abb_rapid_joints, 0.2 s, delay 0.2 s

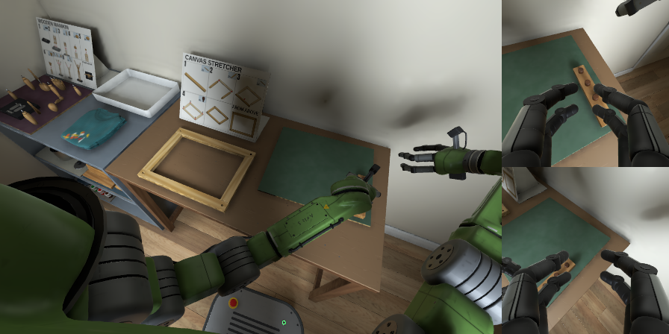R joints 30 15 70 19 75 -105 57, 667 -342 195, 54 46 -71, 65 -76 -1, 46, tips 18 -31 147, 18 31 146, -18 31 146, -18 -31 146. L joints -46 -1 49 60 7 -75 129, 555 -216 119, 64 -35 -68, -49 -87 -1, 21, tips 18 19 147, 18 -18 146, -18 -18 146, -18 19 146. Torso joints 650. Base. Head 18 54. Camera 103 20 728, 56 18 -81, 31 -95 0
T_ROB_R: MoveAbsJ [29.9,14.9,70.0,19.1,75.0,-104.8,56.9], vmax, fine, tool0;
T_ROB_R: g_MoveTo 45.5;
T_ROB_R: Set_thumb [18.4,-30.9,146.7];
T_ROB_R: Set_index [18.4,30.6,146.5];
T_ROB_R: Set_middle [-18.4,30.7,146.3];
T_ROB_R: Set_ring [-18.4,-30.6,146.3];
T_ROB_L: MoveAbsJ [-46.1,-0.6,49.4,60.4,7.1,-75.4,128.6], vmax, fine, tool0;
T_ROB_L: g_MoveTo 21.5;
T_ROB_L: Set_thumb [18.4,19.0,146.5];
T_ROB_L: Set_index [18.4,-18.4,146.2];
T_ROB_L: Set_middle [-18.4,-18.4,146.3];
T_ROB_L: Set_ring [-18.4,18.9,146.4];
Set_torso [650.4];
Set_base [0.0,0.0,0.0];
Set_head [17.8,53.8];

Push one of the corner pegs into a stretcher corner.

T_ROB_R: MoveAbsJ [29.9,14.7,70.2,19.2,74.9,-104.7,57.0], vmax, fine, tool0;
T_ROB_R: g_MoveTo 45.4;
T_ROB_R: Set_thumb [18.4,-31.4,146.7];
T_ROB_R: Set_index [18.4,30.5,146.7];
T_ROB_R: Set_middle [-18.4,31.0,146.4];
T_ROB_R: Set_ring [-18.4,-30.8,146.3];
T_ROB_L: MoveAbsJ [-52.6,4.5,42.2,54.6,-5.1,-68.1,140.2], vmax, fine, tool0;
T_ROB_L: g_MoveTo 21.6;
T_ROB_L: Set_thumb [18.4,18.8,146.0];
T_ROB_L: Set_index [18.4,-18.8,146.3];
T_ROB_L: Set_middle [-18.4,-18.7,146.4];
T_ROB_L: Set_ring [-18.4,19.2,146.5];
Set_head [17.6,53.8];
